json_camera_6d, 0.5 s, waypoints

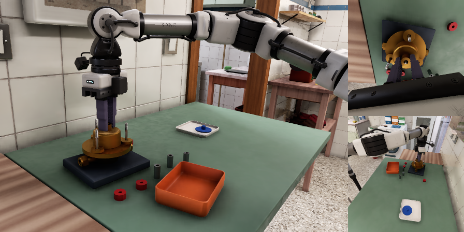R -157 18 640, -5 96 28, 36 -24 90, 20. Base. Camera 1183, 5 -96 -29
{"arm": {"position": [-0.157, 0.018, 0.640], "rotation": [-0.932, -0.147, 0.332, 0.359, -0.245, 0.901], "gripper": 0.020}, "base": [0.000, 0.000, 0.000]}

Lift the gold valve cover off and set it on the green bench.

{"arm": {"position": [-0.152, -0.047, 0.623], "rotation": [-0.932, -0.148, 0.332, 0.360, -0.244, 0.901], "gripper": 0.000}, "base": [0.000, 0.000, 0.000]}
